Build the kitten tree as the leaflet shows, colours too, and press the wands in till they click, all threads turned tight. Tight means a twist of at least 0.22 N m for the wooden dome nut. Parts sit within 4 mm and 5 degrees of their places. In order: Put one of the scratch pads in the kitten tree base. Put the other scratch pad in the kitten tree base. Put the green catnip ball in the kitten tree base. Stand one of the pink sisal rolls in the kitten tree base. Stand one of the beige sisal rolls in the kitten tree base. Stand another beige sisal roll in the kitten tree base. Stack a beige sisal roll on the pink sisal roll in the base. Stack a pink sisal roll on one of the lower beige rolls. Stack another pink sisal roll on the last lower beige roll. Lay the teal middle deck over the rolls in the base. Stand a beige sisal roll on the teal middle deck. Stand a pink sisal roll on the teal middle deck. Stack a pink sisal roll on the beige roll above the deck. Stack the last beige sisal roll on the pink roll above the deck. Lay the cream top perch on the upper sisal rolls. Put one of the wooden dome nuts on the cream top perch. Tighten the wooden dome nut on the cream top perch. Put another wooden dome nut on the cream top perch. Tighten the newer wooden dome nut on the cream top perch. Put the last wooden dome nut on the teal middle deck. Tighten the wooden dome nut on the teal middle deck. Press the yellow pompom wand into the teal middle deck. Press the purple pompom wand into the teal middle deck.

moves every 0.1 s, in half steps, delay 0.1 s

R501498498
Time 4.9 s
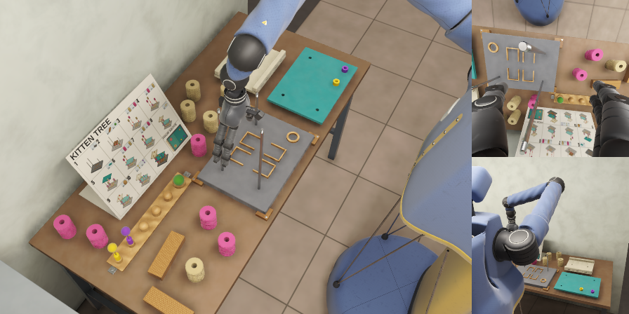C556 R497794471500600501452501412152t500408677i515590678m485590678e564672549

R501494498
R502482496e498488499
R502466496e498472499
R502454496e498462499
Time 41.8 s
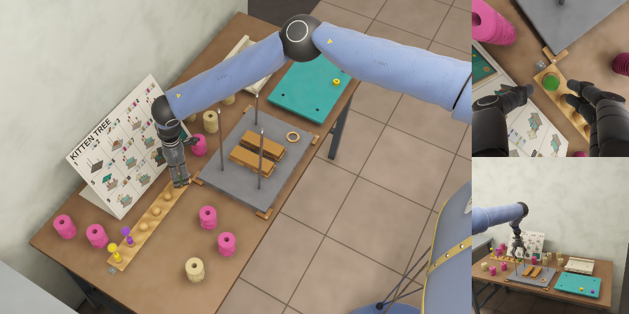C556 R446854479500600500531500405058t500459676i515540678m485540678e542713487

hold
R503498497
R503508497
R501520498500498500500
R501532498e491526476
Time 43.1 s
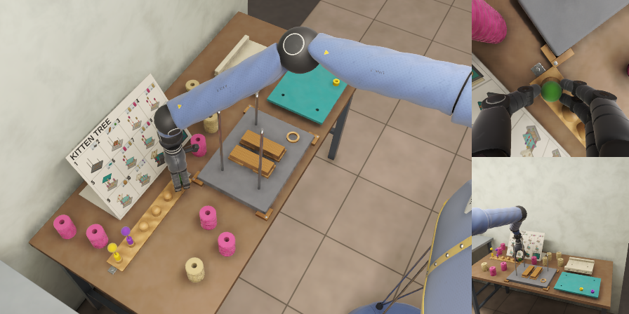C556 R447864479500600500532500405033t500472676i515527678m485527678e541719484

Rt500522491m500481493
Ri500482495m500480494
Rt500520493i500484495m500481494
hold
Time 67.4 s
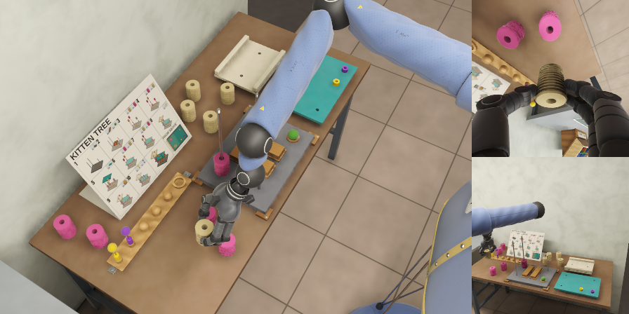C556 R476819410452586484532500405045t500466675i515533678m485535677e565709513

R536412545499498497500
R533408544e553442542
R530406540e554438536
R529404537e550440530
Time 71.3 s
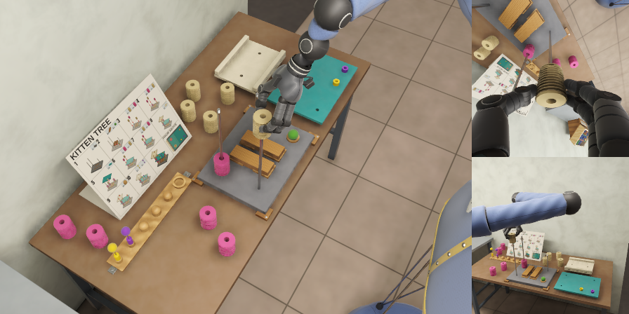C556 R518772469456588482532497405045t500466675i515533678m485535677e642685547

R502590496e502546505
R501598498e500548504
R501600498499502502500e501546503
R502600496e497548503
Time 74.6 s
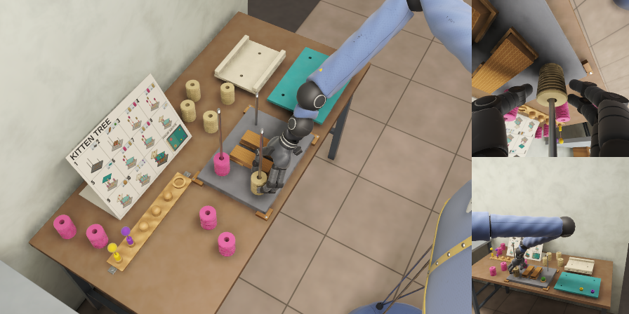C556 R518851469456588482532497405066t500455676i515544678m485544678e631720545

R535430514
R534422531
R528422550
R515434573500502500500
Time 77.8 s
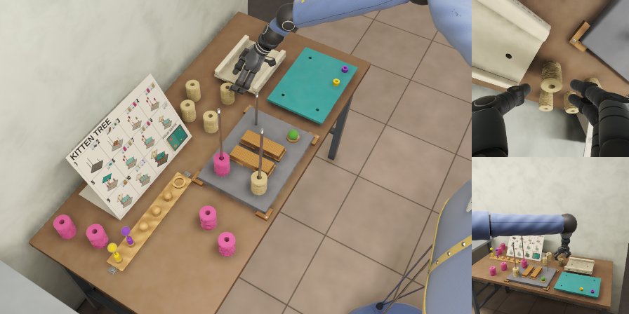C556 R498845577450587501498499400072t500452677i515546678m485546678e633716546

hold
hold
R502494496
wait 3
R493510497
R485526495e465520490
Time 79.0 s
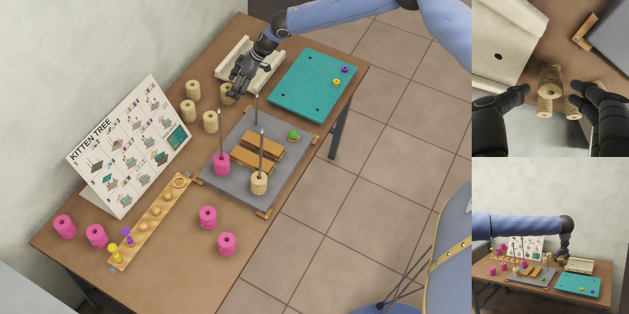C556 R493854576450587500498499400071t500452677i515545678m485546678e625720543

R495512498t500512500i500488500m500488500
Rt500504499i500497499m500497499
Rt500511497i500492498m500492498
Rt500521492i500485495m500484495
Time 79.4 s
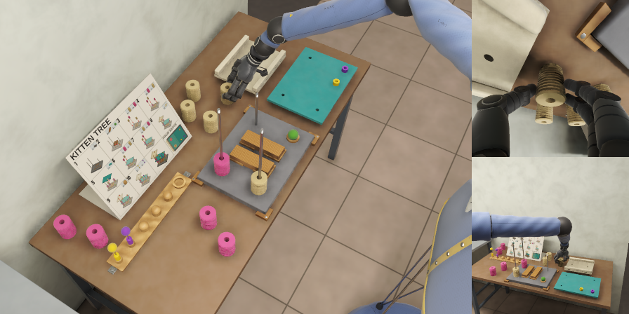C556 R491858576450587501498499400048t500464677i515534679m485535678e622723542

Rt500527490i500480494m500479494
Rm500479494
Rt500527491i500478494m500476494
hold
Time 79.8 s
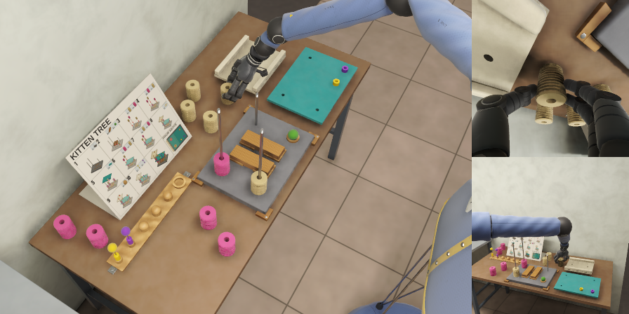C556 R491858576450587501498499400045t500466675i515533678m485535678e622723542

Rt500527491
hold
R501492498
R501480498
R501460498
R503432493
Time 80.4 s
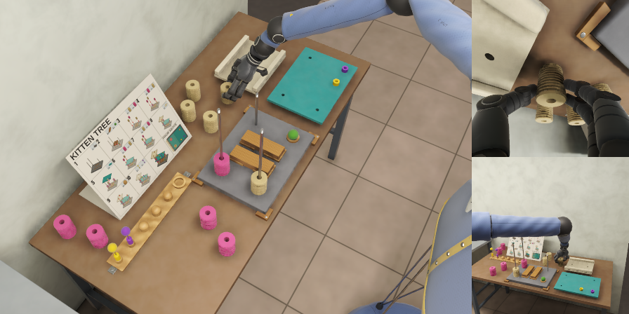C556 R491857576450587501498499400044t500466676i515532678m485534678e622722542

R508412486
R515400481e536452512
R521400472e541452512
R524402467t500525492i500481495m500476493e543460511
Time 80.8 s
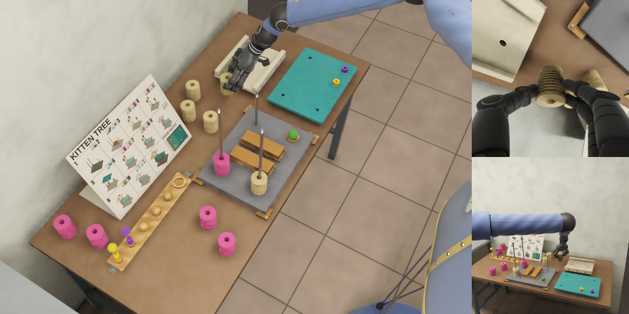C556 R493840574450587501497500400044t500467676i515531677m485535678e630713545

R525404465e542462508
R524402467e539462507
R522402466498500499500i500482495m500477493e537466506
R524406462e537472506
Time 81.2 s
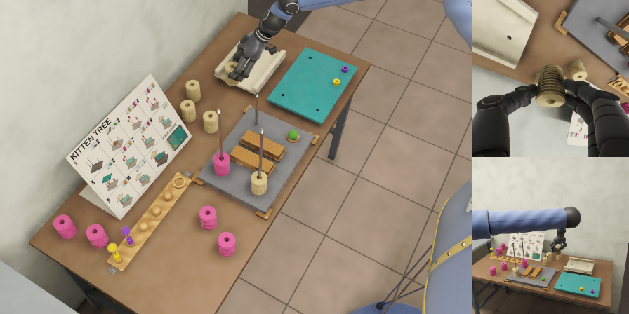C556 R498819568450586501497500400044t500466676i515531678m485534678e642703548

R529408461t500524493i500483495m500478494e542476504
R535412452e547478504
R542426442
R549444432t500523492
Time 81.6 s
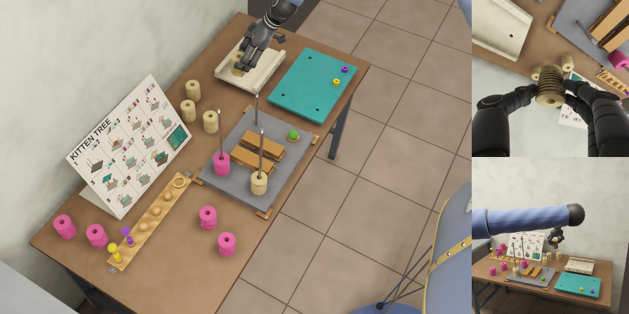C556 R504800559450586501497500400044t500466676i515531678m485534678e653697549

R555466424t500523493i500484496m500479494
R550494428
R541516440t500522493
R526524461
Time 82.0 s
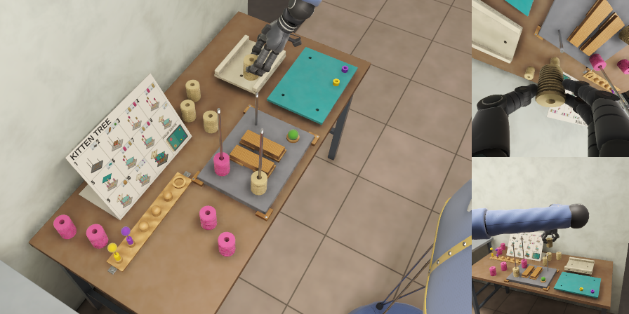C556 R515792545450586502497500400044t500466676i515531678m485534678e665697549

R511520485497500501500
R502512495
R502506496
R502502495
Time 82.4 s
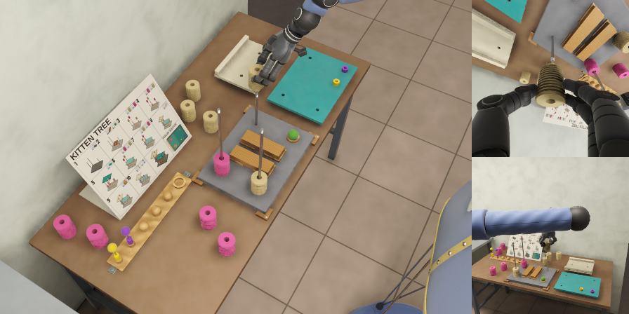C556 R518797540450586501497499400044t500466676i515531678m485534678e667698549

hold
hold
hold
R502512496501500498500
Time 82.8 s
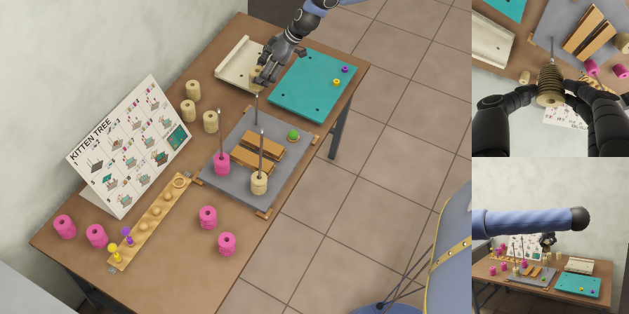C556 R518798540450586500497499400044t500466676i515531678m485534678e667699549

R501526494502500496500
R502536492502500496500
R502542495502500496500
R503544497
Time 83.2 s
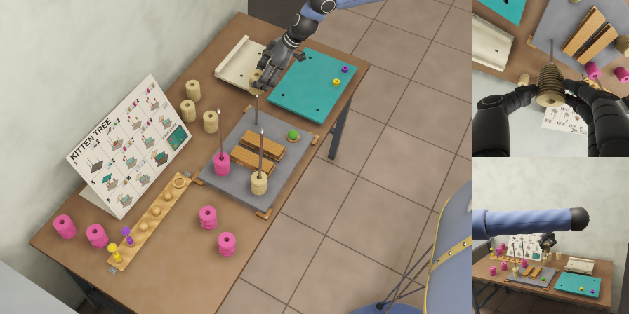C556 R518804539451587501497499400044t500466676i515531678m485534678e665700549

R501544498500500500500e484504501
R502560496e484506501
R502578496e480522500
R502590496e476528500
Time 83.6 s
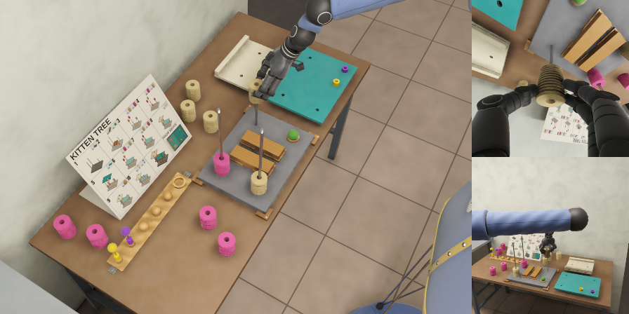C556 R518816539452588501497499400044t500466676i515531678m485534678e661701549

R501594498
R499590497
R501584498
R500572496
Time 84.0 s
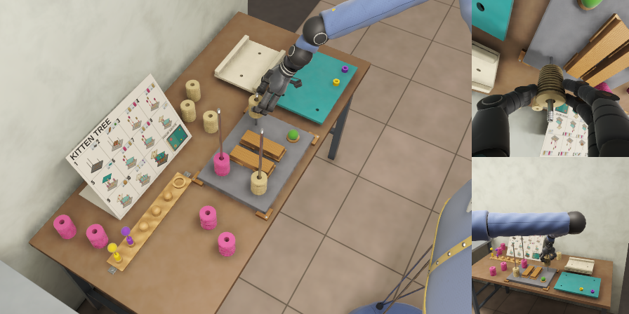C556 R518837539453588501497499400044t500466676i515531678m485534678e655708549

R502554496t500516495i500489497m500485496
R501536498t500506499i500496499m500495499e481514498
R499524497t500499500i500501500m500501500
R500508496t500498500i500502500m500502500
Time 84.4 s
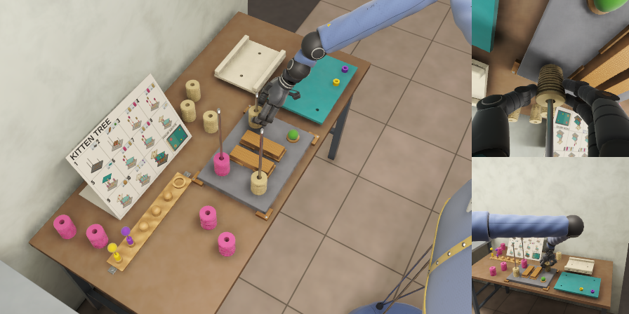C556 R518850539452588501497499400045t500465676i515531678m485535678e651713548

Rt500497500i500503500m500503500
Rt500497500i500505500m500504500
Rt500491500i500512500m500508500
Rt500490500i500510500
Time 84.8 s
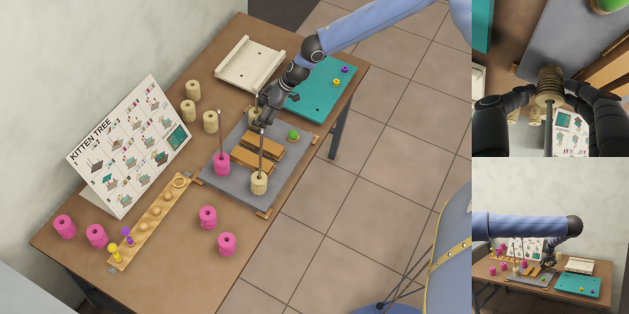C556 R518852539452588501497499400051t500462676i515534678m485538678e650714548

Rt500494500
hold
hold
R509482500
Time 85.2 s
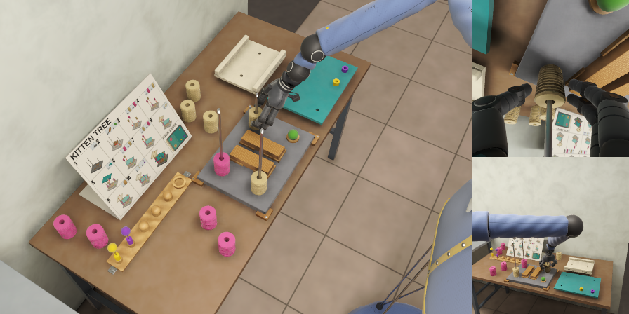C556 R518852539452588501497499400067t500454676i515543678m485544678e650714548

R518466499t500498500i500503500m500503500
R528448495
R530434496m500502500
R510428498
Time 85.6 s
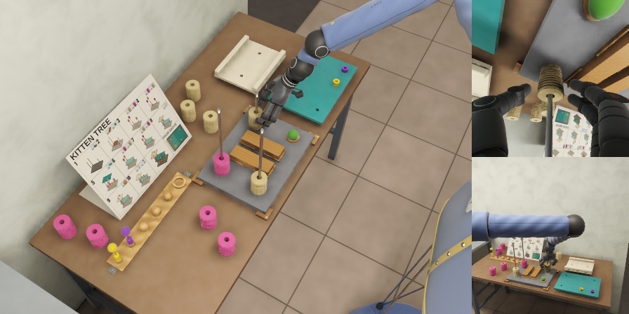C556 R522846539452588501497500400070t500453676i515545678m485546678e656711548

R479430502e499478502
R444438507e460478501
R418452511500500500500
R406470514
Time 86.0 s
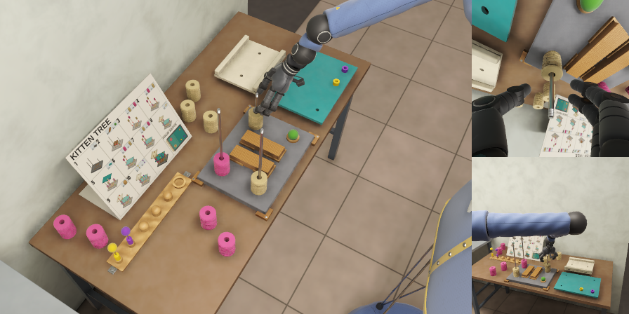C556 R518831540452588501497499400072t500452676i515546678m485546678e657706549

R404484518
R407502521502500501500e404510489
R405514525e404514485
R409524526501500503500e405518481
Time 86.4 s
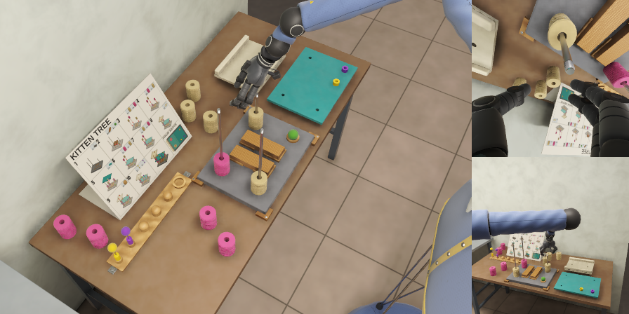C556 R497829545452588501497499400072t500452676i515546678m485546678e638706547

R411528527
R411530527
R410532525504500502500
R421536519
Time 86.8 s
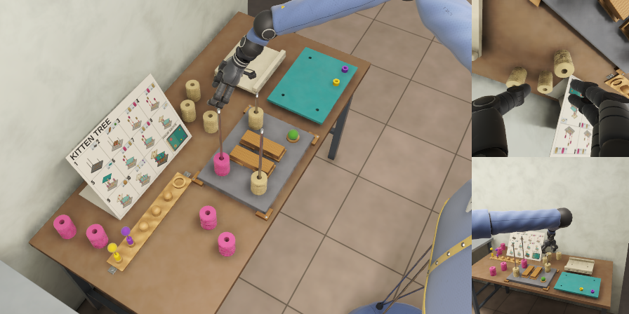C556 R476835551451587500498499400072t500452676i515546678m485546678e617711542

R437540513
R462530507
R482518501
R493508501
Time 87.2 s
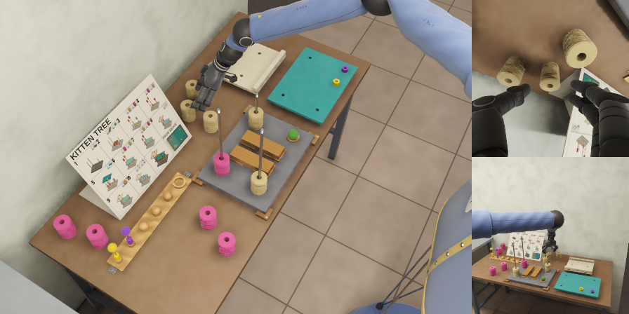C556 R462843554451587500498499400072t500452676i515546678m485546678e602718536

R496504498
R499502497
R499500497
Re490502493
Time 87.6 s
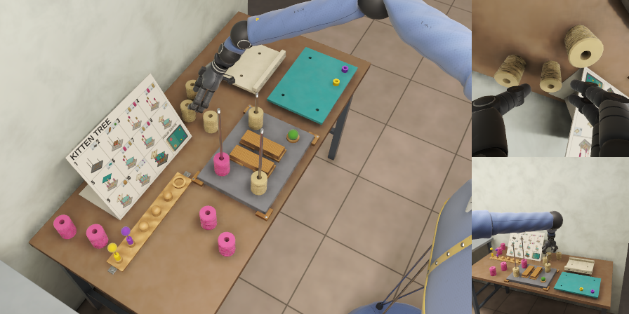C556 R460845555451587501498500400072t500452676i515546678m485546678e600719535

hold
hold
hold
R495512498499500502500
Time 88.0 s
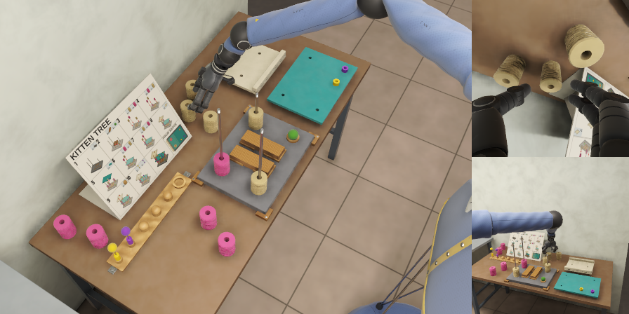C556 R460845555451587501498500400072t500452676i515546678m485546678e599718535

R486528498499502502500
R478540499
R474542499t500504500i500496500m500496500
R477538496t500512500i500488500m500488500
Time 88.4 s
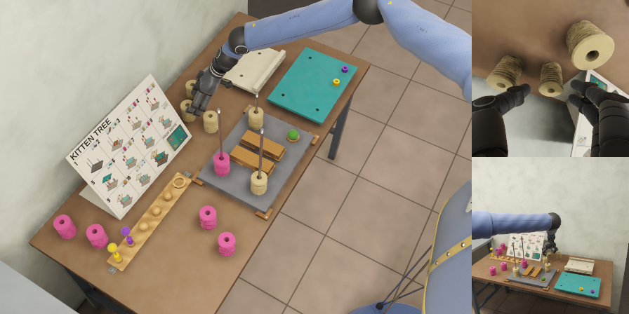C556 R457851555450587501497499400072t500452676i515546678m485546678e595723532

R484524497
R495512498t500512500i500488500m500488500
Rt500503500i500498500m500498500
Rt500510497i500494498m500492498
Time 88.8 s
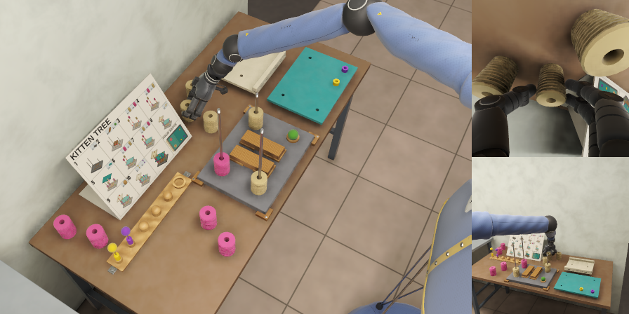C556 R453858555450587501497499400052t500462676i515536678m485537678e590728528

R501496498t500521493i500486496m500484495
Rt500527491i500480495m500479494
Ri500481495
Rt500528491i500479495m500476494
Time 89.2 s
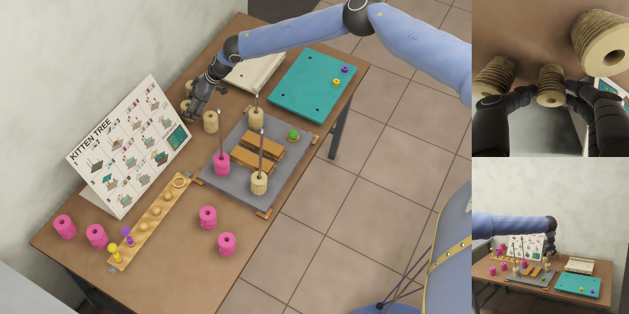C556 R453858555450587501497500400046t500465676i515533677m485535677e590728528

hold
hold
R501478498i500479494
R502456496
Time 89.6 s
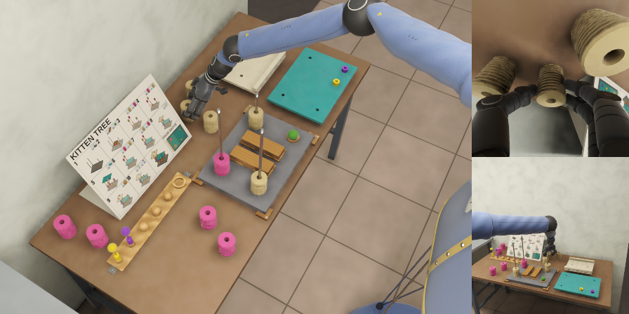C556 R453858555450587501497500400045t500466676i515533678m485534678e590728528

R504428491500498500500e508460512
R508406486
R513396477500498500500
R517396464500496500500
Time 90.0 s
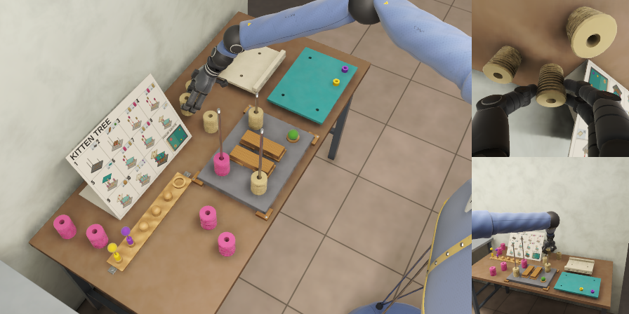C556 R454845554450586501498500400045t500466676i515533678m485534678e594719532

R522400457498496499500
R523404454498496499500e529452518
R524406452498494499500e528450515
R522402451498494499500
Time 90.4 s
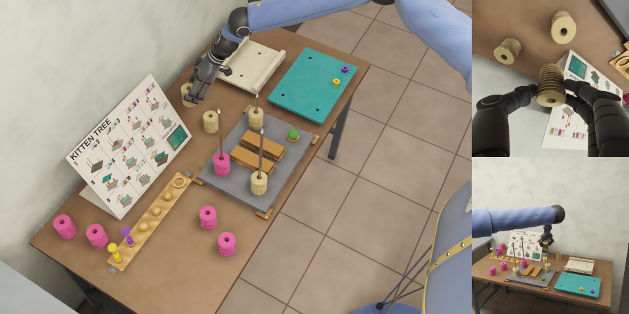C556 R458823545449586500500500400045t500466676i515533678m485534678e604707538

R523402455499496497500
R520400456499494497500
R518398460498494499500e523454506
R519398463498496499500
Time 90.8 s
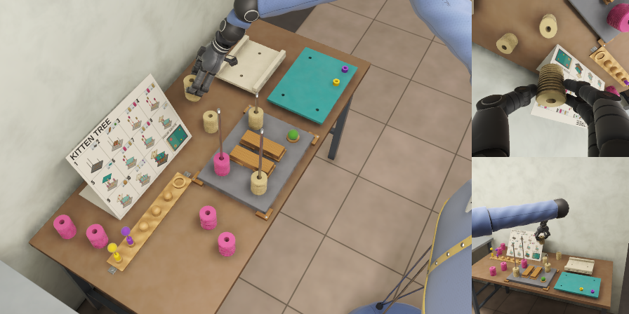C556 R463803536450586498504500400045t500466676i515533678m485534678e612697541

R519396463498496499500
R518396460498494499500
R521402455499494497500
R522404451499494497500e515458500
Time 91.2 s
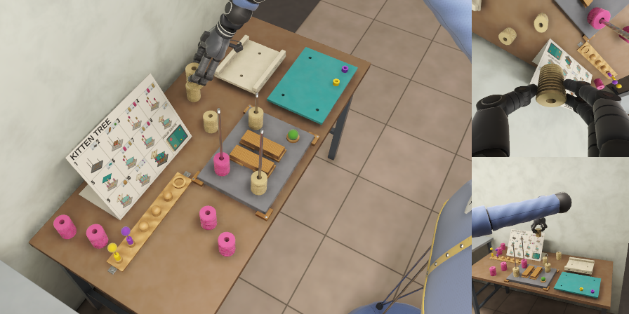C556 R467783529449586496506499400045t500466676i515533678m485534678e618687542

R527412442
R533418434500496500500
R537432424500496500500
R539438419498496499500
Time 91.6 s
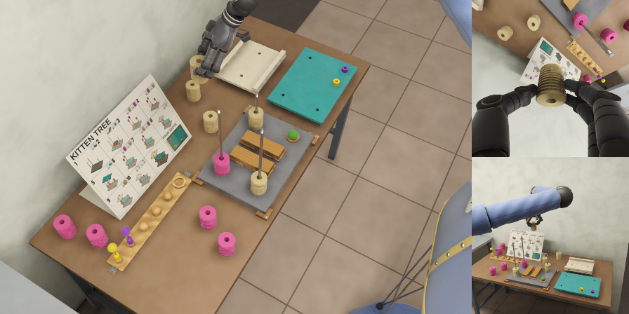C556 R473762516449586495510500400045t500466676i515533678m485534678e623679543

R543452412499494497500e513476500
R543464410
R540488417499496497500
R533512432
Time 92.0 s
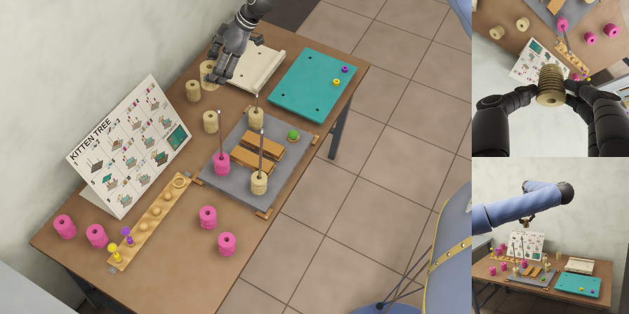C556 R482752498450586493513500401045t500466676i515533678m485534678e626674543

R519524458498498499500
R507520484
R502514495
R502508495
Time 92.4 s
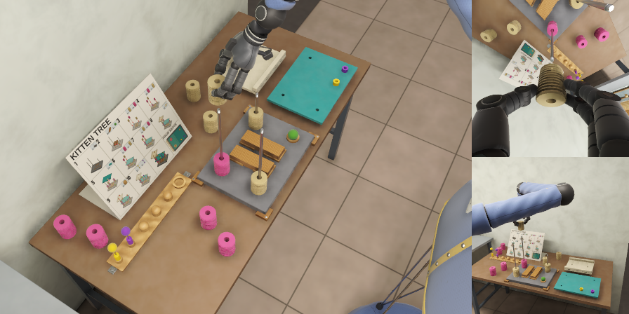C556 R487756489450586492514499401045t500466676i515533678m485534678e627676543

R502502495
R502498496
hold
hold
hold
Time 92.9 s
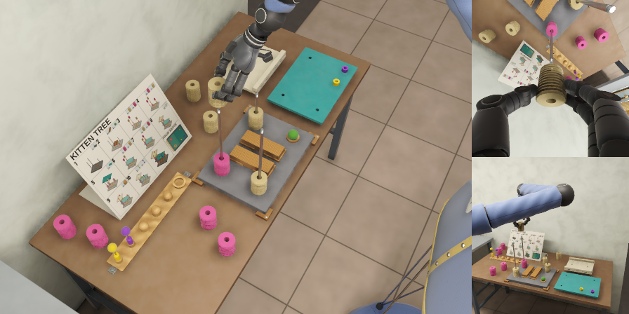C556 R487758489450586492514499401045t500466676i515533678m485534678e626677543

hold
R502498496
hold
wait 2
R500512496
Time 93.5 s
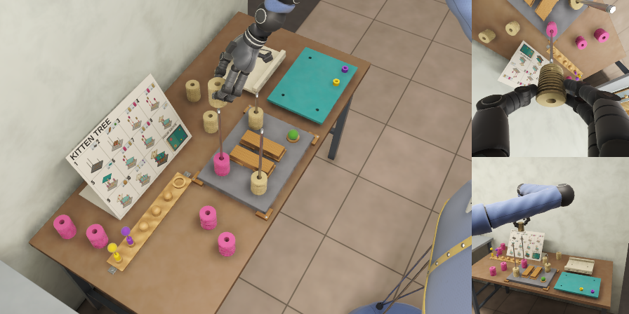C556 R487758489450586492514499401045t500466676i515533678m485534678e626677543

R500526496
R500536496501500498500e495516502
R499542497e495516502
R500544496e498522504
